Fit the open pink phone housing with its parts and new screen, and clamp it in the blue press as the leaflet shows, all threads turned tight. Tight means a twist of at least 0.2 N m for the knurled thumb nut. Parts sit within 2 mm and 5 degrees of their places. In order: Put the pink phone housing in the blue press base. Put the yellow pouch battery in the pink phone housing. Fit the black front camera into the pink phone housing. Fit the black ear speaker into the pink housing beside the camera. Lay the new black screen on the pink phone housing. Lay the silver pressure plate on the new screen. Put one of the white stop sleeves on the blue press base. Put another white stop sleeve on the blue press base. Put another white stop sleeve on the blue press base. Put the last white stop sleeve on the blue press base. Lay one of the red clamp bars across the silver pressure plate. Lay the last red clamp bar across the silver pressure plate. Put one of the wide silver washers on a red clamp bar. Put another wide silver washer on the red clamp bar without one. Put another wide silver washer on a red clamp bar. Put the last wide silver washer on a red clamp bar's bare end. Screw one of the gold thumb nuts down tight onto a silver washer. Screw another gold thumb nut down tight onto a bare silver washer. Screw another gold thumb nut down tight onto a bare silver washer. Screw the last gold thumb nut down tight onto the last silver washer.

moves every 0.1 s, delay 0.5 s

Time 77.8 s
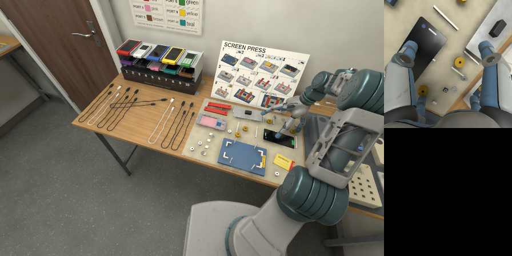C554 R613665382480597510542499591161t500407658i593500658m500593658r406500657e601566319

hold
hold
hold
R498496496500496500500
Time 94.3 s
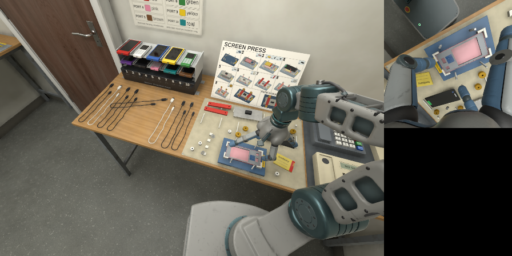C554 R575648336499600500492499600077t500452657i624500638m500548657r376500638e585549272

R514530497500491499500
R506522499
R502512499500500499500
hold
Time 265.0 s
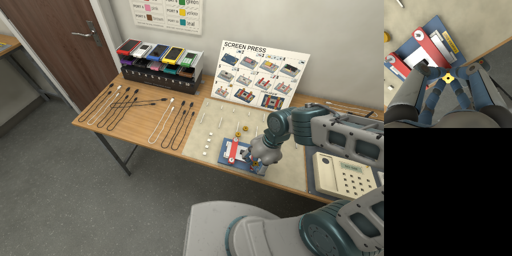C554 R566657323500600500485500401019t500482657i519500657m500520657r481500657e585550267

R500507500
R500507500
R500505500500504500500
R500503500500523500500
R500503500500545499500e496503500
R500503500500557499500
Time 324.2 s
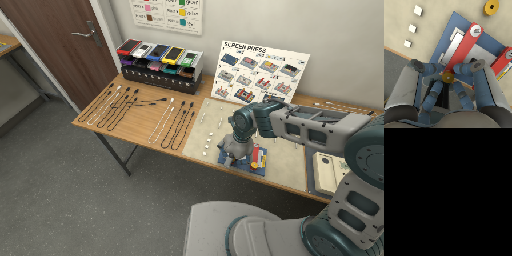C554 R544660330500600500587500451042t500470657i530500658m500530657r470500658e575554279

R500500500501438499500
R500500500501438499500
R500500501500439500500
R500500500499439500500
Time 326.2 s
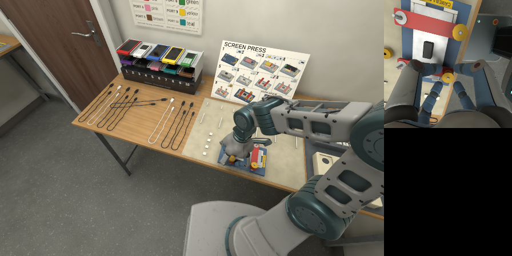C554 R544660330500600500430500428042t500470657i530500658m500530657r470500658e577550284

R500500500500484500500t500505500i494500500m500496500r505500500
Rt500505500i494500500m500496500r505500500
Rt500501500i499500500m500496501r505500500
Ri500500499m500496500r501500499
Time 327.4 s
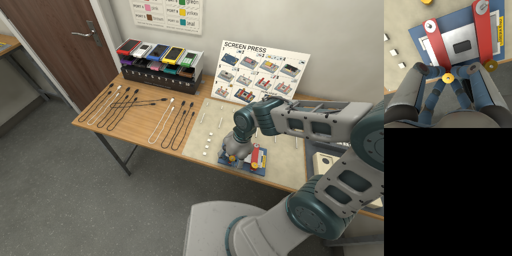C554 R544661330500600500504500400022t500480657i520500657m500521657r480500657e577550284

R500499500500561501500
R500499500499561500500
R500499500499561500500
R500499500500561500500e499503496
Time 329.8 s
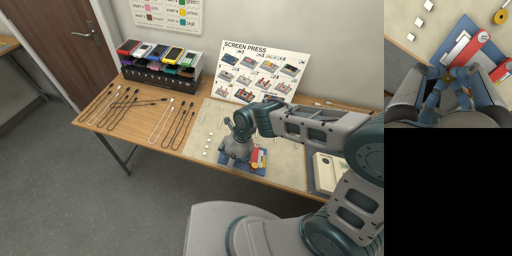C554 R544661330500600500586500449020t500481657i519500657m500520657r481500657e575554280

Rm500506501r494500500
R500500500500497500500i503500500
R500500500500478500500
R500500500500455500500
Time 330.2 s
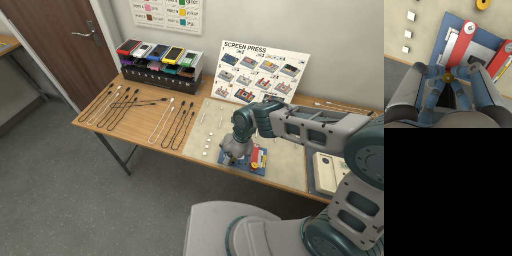C554 R544660330500600500575500433026t500478657i522500658m500523657r478500657e575554279

R500500500500441500500
R500500500500438500500
R500499500500438500500
R501500500500439500500
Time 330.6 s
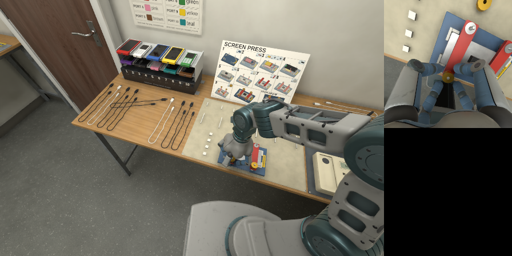C554 R544660330500600500578500437042t500470657i530500658m500530658r470500657e575554279

R500500500500439499500
R500500500500438499500
R500500500500438500500e499500500
R500500500500438500500
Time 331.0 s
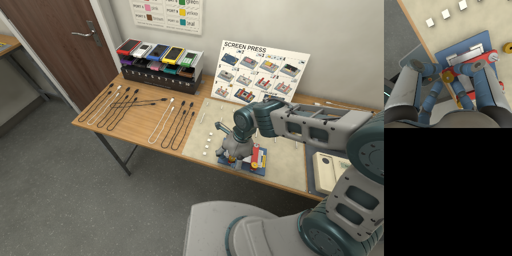C554 R544660330500600500599500515042t500470657i530500657m500530658r470500657e576553280

R500500499500439500500
R500500501500439499500
R500500501500438500500
R500500499500438500500
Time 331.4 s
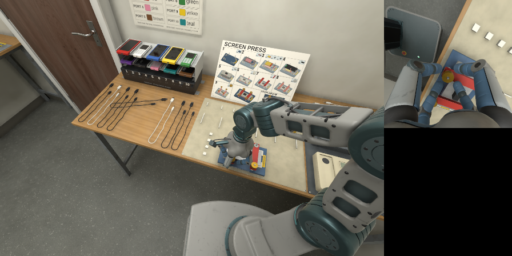C554 R544660330500600500550500586042t500470657i530500657m500530658r470500657e577552282

R500500500500439500500
R500500500501439499500
R500500500501438499500
R500500500500438499500
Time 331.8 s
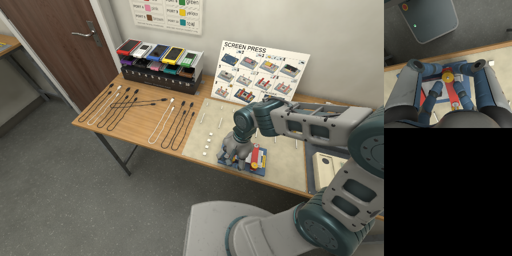C554 R544661330500600500465500594042t500470657i530500657m500530658r470500657e576552282

R500500500500439500500
R500500500500439500500
R500500500500438499500e500501497
R499500500501438499500
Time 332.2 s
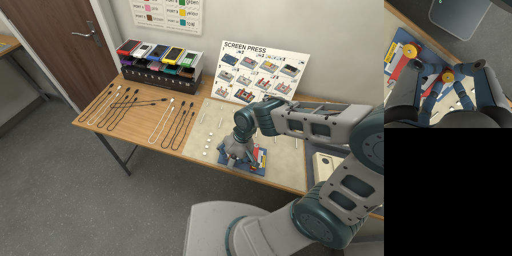C554 R544661330500600501405499531042t500470657i530500657m500530658r470500657e577551283

R500500499500438500500
R500499500500438500500t500503501i495500500m500494500r505500500
R500500501500439500500t500504501
R500500500501441500500t500504500i495500500m500494499r505500500
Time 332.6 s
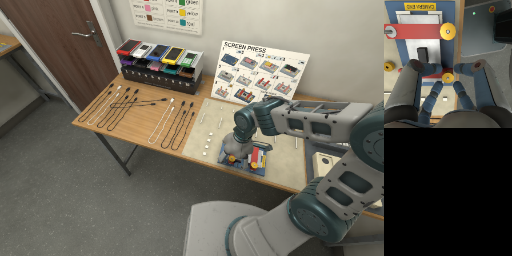C554 R544661330499600500416500446042t500470657i530500657m500530658r470500657e577550284

R500500500501461500500t500506500i495500500m500494500r505500500
R500500500500484500500t500506500i495500500m500494500r505500500
Rt500505500i495500500r505500500
Rt500506500i495500500m500499500r505500500
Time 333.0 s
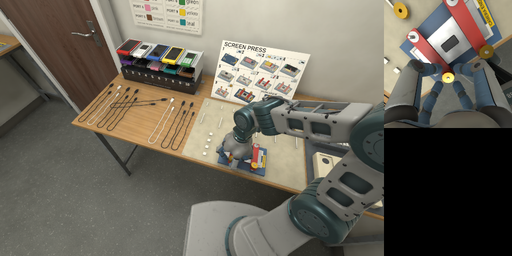C554 R544660330500600500490500401038t500471658i528500657m500528658r472500657e577550283

R500500500t500503498i496500498m500494497r504500498
R500500500500511500500t500508496i488500494m500485493r512500494
R500500500500534500500t500513493i480500489m500477488r520500489
R500500500500553500500t500515493i478500488m500476487r522500488
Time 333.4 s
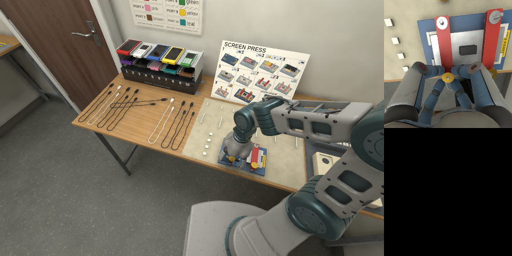C554 R544660330500600500535500406025t500478658i522500658m500522658r478500658e577550284

R500500500500560500500
R500499500500561500500
R500499500500561500500
R500499500500561500500
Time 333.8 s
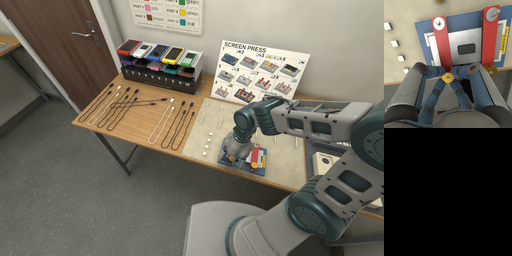C554 R544660330500600500524500403023t500479657i521500657m500521658r480500657e577550284

R500499500500560500500e499503497
R500499500500560500500
R500499500500561501500
R500499500499561501500
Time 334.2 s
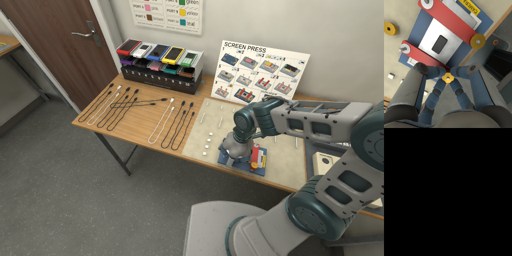C554 R544661330500600501443500418021t500480657i520500657m500520657r480500657e577550284

R500499500500561501500
R500499500500561500500
R500499500500561500500
R500499500500561501500
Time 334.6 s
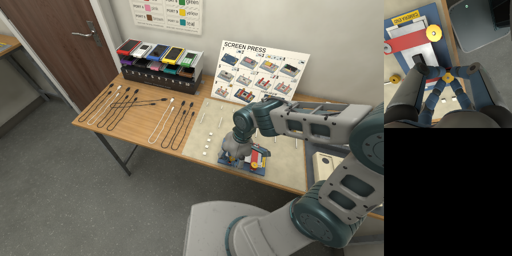C554 R544661330500600501400500491021t500480657i520500657m500520657r480500657e577551283

R500499500500561501500e499503495
R500499500500560501500
R500499500500560501500
R500499500500561501500
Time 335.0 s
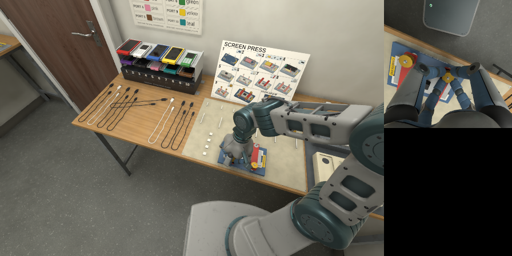C554 R544661330500600501430500571021t500480657i520500657m500520657r480500657e577551283

R500499500500561500500
R500499500500561500500
R500499500500561501500
R500499500500561501500
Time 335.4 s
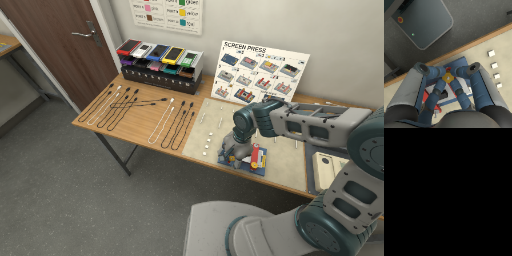C554 R544661330500600501510499600021t500480657i520500657m500520657r481500657e576552282

R500499500500561500500e498504495
R500499500500561500500
R500499500500561500500
R500499500500552501500
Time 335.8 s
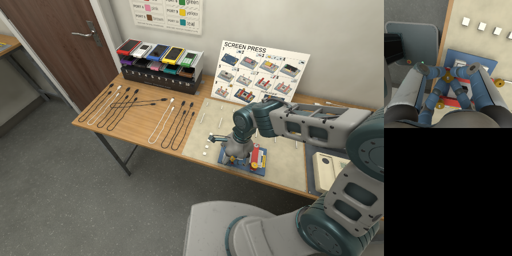C554 R544661330500600500583500556020t500481657i519500657m500519657r481500657e576552281

R500499500501532500500
R500499500501514500500
R500499500500505500500
hold
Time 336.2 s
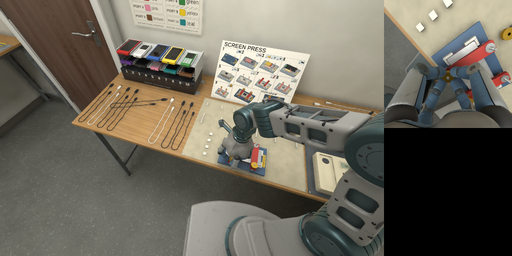C554 R544661330500600500596500473020t500481657i519500657m500519657r481500657e575554280

hold
hold
hold
R500498500
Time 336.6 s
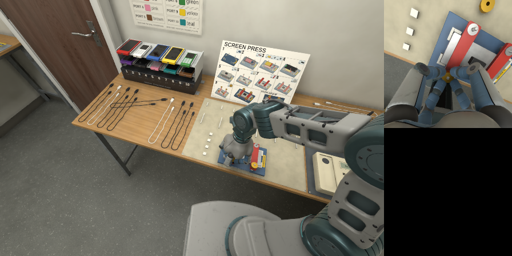C554 R544661330500600501578500438020t500481657i519500657m500519657r481500657e575554279

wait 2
Rt500507496i489501494m500488494r511501494
Rt500501500i499500500m500499500r501500500
Rt500498500i502500500m500502500r498500500
Rt500496500i504500500m500504500r496500500
Rt500494499i506500499m500506499r494500499
Rt500494500i506500500m500507499r494500500
Ri504500500m500504500
Ri502500501r498500501
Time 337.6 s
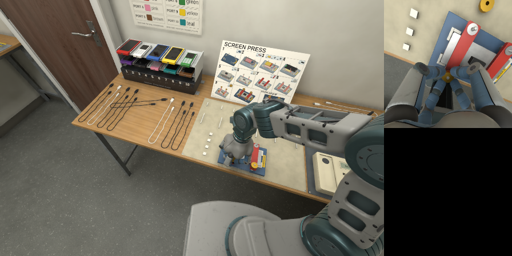C554 R544660330500600500578500437022t500480657i521500657m500520658r480500657e575554279

R500497500
R500490500
R500487500
R500492500
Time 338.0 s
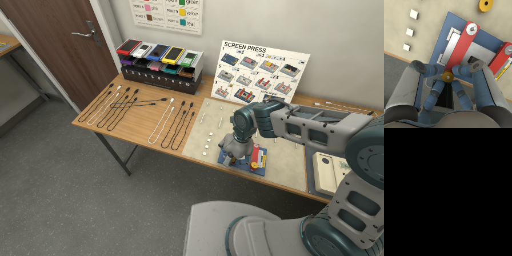C554 R544660330500600501577500437035t500473657i526500657m500527657r474500657e575554279

hold
hold
hold
hold
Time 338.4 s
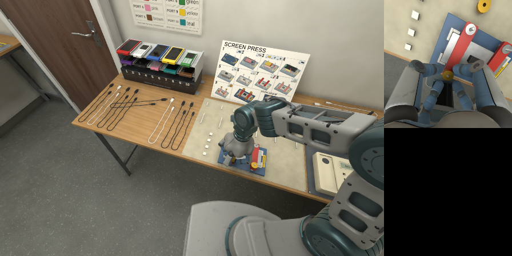C554 R544658330500600501577500437036t500472657i528500658m500527657r472500658e576553278

R500501500
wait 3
R502494504500498500500t500496500i504500500m500504500r496500500
R504489511500493500500
R507488522500483500500
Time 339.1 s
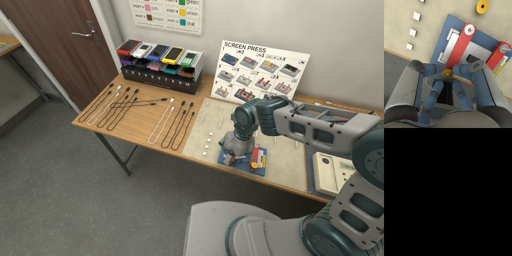C554 R544657330500600501577500437036t500472657i528500658m500527657r472500658e576553278

R510491532500473500500
R514495542500462500500
R517499548500454500500
R518505550500452499500
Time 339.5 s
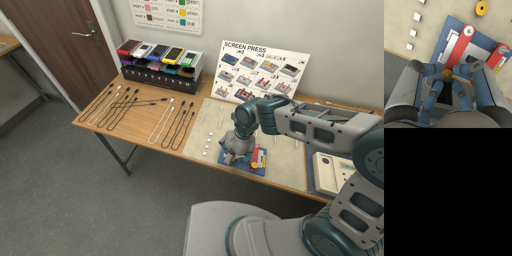C554 R545655331500600501579500438040t500470657i529500658m500529657r471500658e577553278

R516510547500455499500e496516536
R513516539501463500500
R511520530501473500500
R507520519501485500500
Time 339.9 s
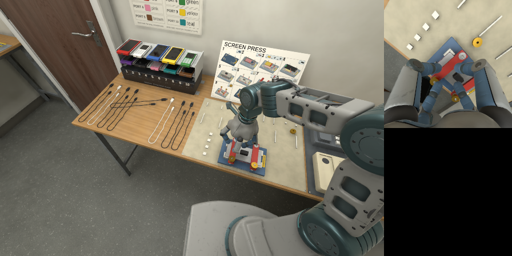C554 R550652345499600500598501478044t500468657i532500658m500531657r469500658e577554285

R503517510501494500500
R501509503
hold
R500500500
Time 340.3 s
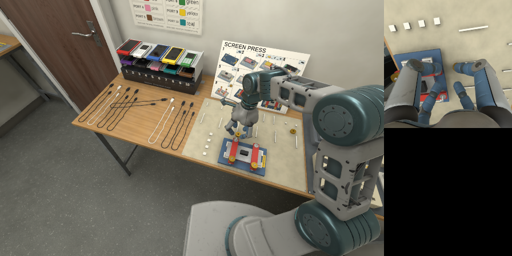C554 R556657363500600499593501536044t500468657i532500658m500531657r469500658e576560300

R500500500
hold
Rt500504500i495500500m500495500r506500500
hold
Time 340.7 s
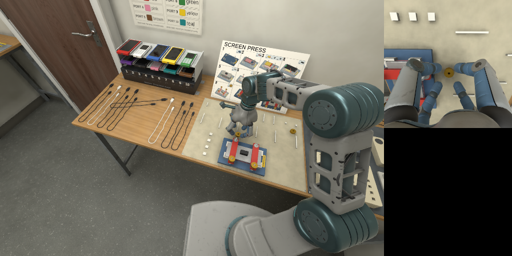C554 R557663367500600500589501545044t500468657i532500658m500531657r469500658e575563306

Rt500504500i495500500m500495500
Rt500504500i496500500m500496500r503500500
Rt500503499i494500498m500494498r506500498
Rt500502500i498500500m500498500r501500500
Rt500504498i492500497m500492497r509500497
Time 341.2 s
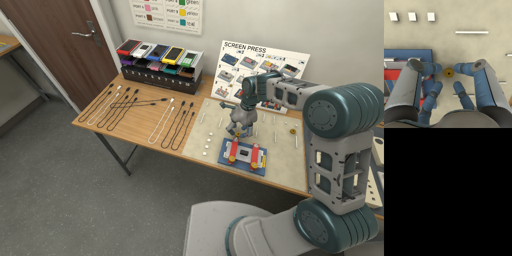C554 R557663367500600500589500545041t500470657i530500658m500529657r471500658e575563306

Rt500499501i501500501m500501501r499500501
R501502500t500503499i494500498m500494498r506500498
R504506500t500499501i504500501m500504501r496500501
R506510500i503500501m500503501
R505511500
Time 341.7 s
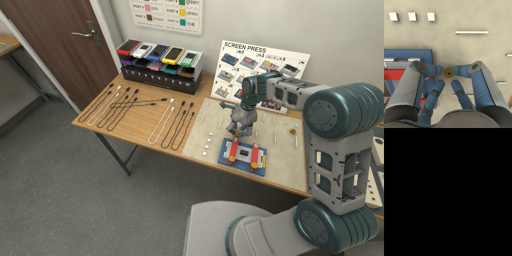C554 R557663367500600500589500545030t500475657i523500657m500523657r477500657e575563306

R502510500
R500507500
R499504500
R498502500
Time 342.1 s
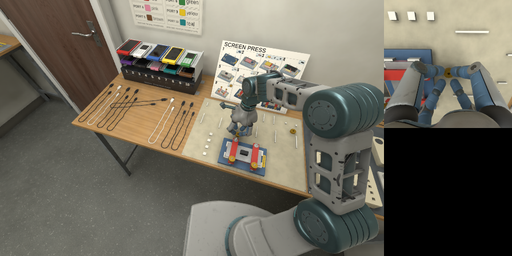C554 R558664367500600500589500545024t500477656i520500656m500520656r480500656e575564307

R497501500
R496500500
R493500500
R489500501
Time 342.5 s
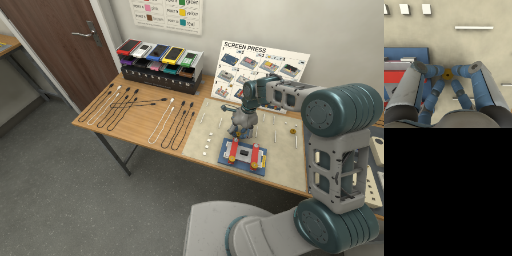C554 R559668367500600500589500545029t500476657i524500657m500524657r476500657e576565308

Rt500496500i505500500m500505500r495500500
R503501500m500506500
R509503499
R507505499500500500500m500502500
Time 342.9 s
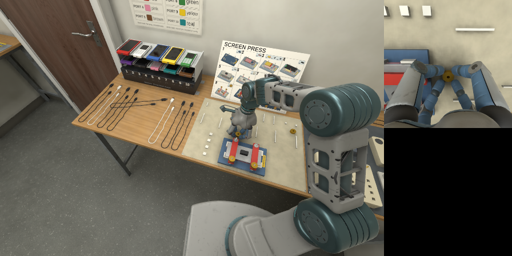C554 R558668367500600500590500545029t500476657i524500657m500524657r476500657e575565308

R502505500
Rm500499500
hold
Rt500504500i495500500m500495500r504500500
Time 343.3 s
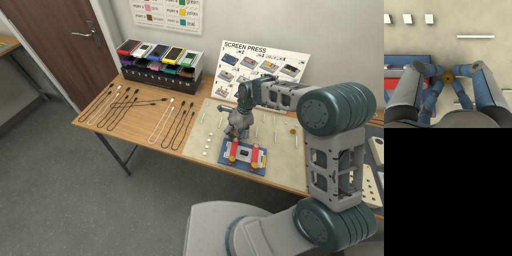C554 R556668367500600500589500545036t500473657i527500657m500527657r473500657e574565309

hold
Rt500504500m500495500r504500500
Rt500504500i495500500m500495500r504500500
Rt500504500i495500500m500495500r504500500
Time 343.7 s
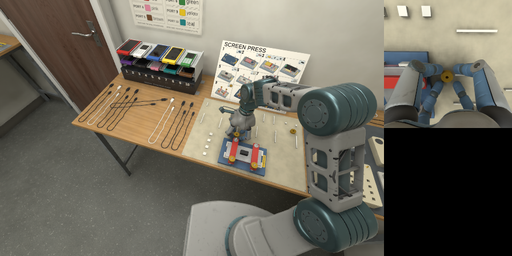C554 R558670367500600500589500545039t500472657i529500657m500529657r471500657e574566309

Rt500504500i495500500m500495500r504500500
Rt500499500i495500500m500498500r504500500
Rt500503499i495500498m500496498r504500499
Rt500509496i487500493m500487493r512500494
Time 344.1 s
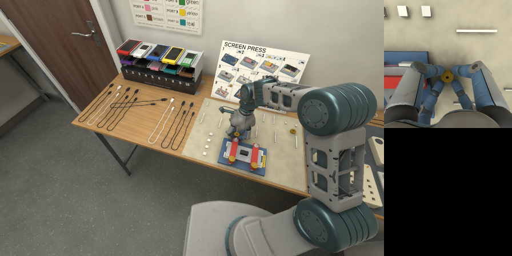C554 R558670367500600500589500545030t500476657i524500657m500524657r475500657e574566309

Rt500514493i479500488m500479489r520500489
Rt500514493i478500488m500478488r522500488
hold
hold
R500494500
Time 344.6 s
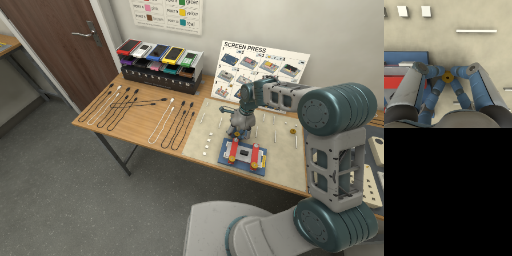C554 R558670367500600500589500545025t500478657i521500658m500521658r478500658e574566309

R500487499500499500500
R502479498500494500500
R503475496500487500500t500508496i486500493m500486493r514500493
R505475494500475500500t500509496i485500492m500485492r515500492
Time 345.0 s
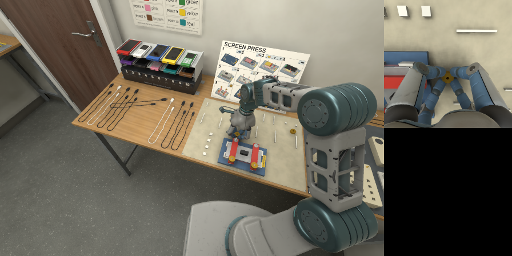C554 R558670367500600500589500545021t500480656i519500657m500520657r480500657e574566309

R507477492500463500500t500510495i483500491m500482491r517500491
R509481491500453499500t500512494i480500489m500480489r520500489
R509484490500447499500t500513494m500479489r521500489e506495486
R508487490499444500500e504496486
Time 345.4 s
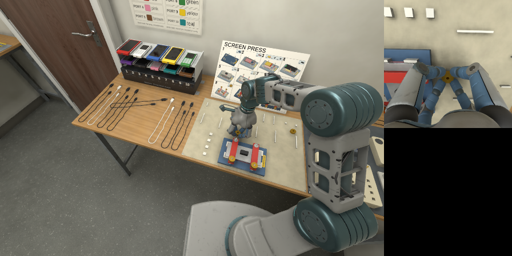C554 R558665367500600500588500548021t500480656i519500657m500520657r480500657e575564307

R508490489499444500500i479500489e505497489
R509492490500444500500e505496489
R508494490500444500500
R508494490500444499500
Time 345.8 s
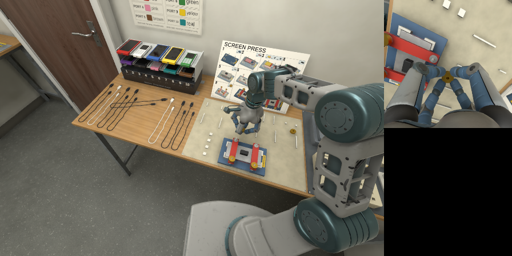C554 R561656364500600501555500584021t500480656i519500657m500520657r480500657e578559301

R509495491500444499500
R508497491499444499500
R508498490499444500500
R508499490500444500500
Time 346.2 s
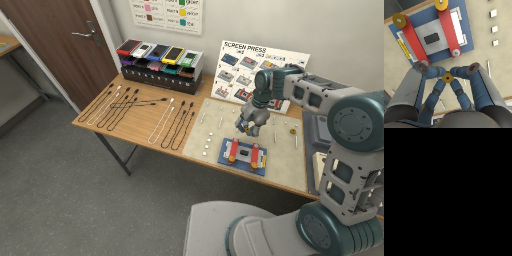C554 R564651360500600500477500597021t500480656i519500657m500520657r480500657e580557295

R509500490500445500500
R509501490500445499500
R509502490500446499500
R508503491500453500500
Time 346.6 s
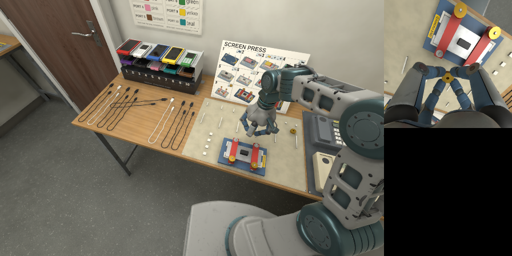C554 R568649356500600500414500551021t500480656i519500657m500520657r480500657e582555291

R507506492500462500500
R505509494500474500500e501503495
R503509495500485500500
R502506497500493500500
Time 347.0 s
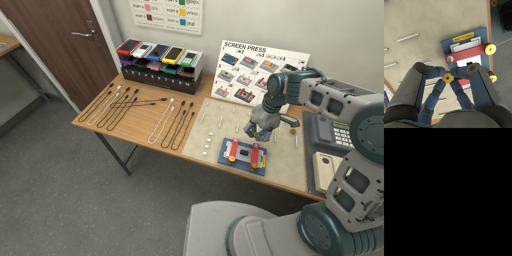C554 R571649351500600500404500473021t500480656i519500657m500520657r480500657e583554287

Rt500510496i482500491m500482491r517500491
Rt500508497i486500493m500486493r514500493
hold
hold
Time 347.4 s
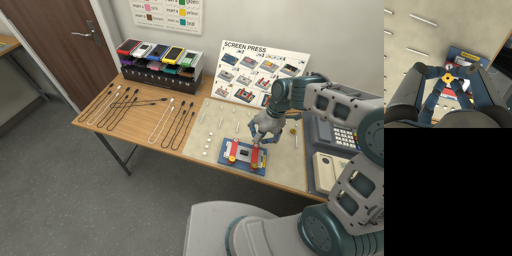C554 R574651348500600500433500426021t500480656i519500657m500520657r480500657e584553284

R500502500
R500504500
R500505500
R500505500
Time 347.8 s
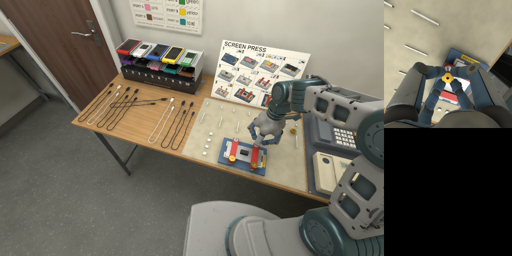C554 R575653347500600500438500422021t500480657i519500657m500520657r480500657e584554284

R500505500
R500505500
R500504500
R500503500
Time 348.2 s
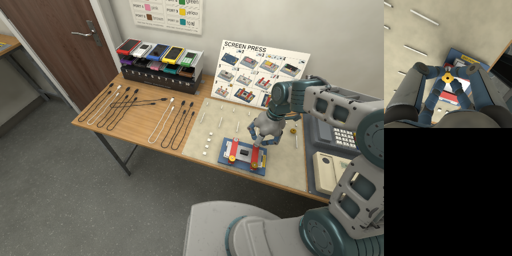C554 R575654347500600500438500422021t500480657i519500657m500520657r479500657e584554285

R500502500
hold
hold
hold
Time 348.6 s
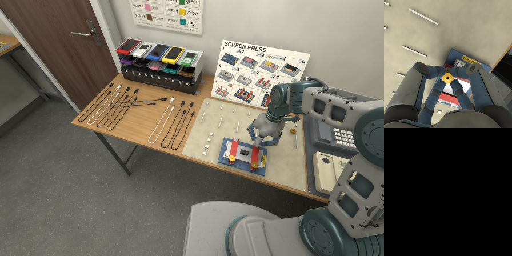C554 R575656347500600500437500422021t500480657i519500657m500520657r479500657e584554286

R500503500
R500506500
R500507500
R500506500500504500500
